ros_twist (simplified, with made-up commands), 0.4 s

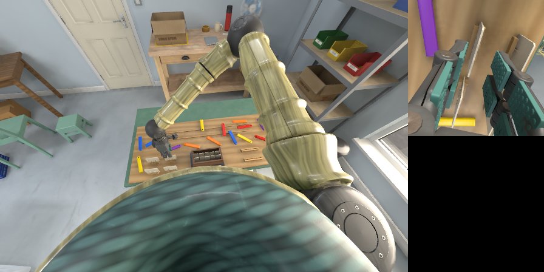R 521 95 130, -1 0 -100, -99 12 1, 30. Base. Head -15 57. Camera 119 -18 849, 53 -14 -83, -26 -97 0

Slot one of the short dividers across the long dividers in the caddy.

twist: {linear: {x: 0.008, y: 0.031, z: 0.000}, angular: {x: 0.00, y: 0.00, z: 0.00}}
gripper: {position: 0.030}
cmd_vel: {linear: {x: 0.000, y: 0.000}, angular: {z: 0.000}}
head: {pan: 0.00, tilt: 0.00}
